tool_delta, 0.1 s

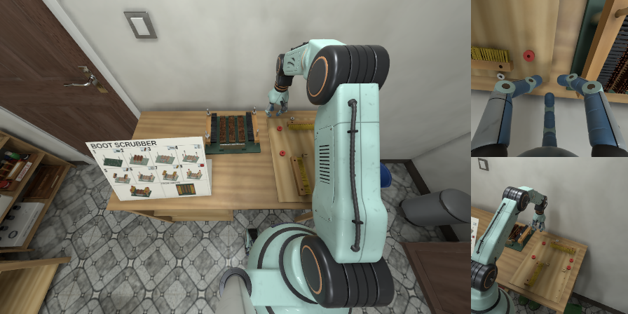R 197 610 586, 0 100 1, -92 -1 39, 30, tips 0 -22 147, 20 12 147, -20 11 146. Base. Head 0 62. Camera 741, 0 88 47, 100 0 0

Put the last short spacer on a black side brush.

R466464516500500502501t500500500i500500500m500500500 B500500500
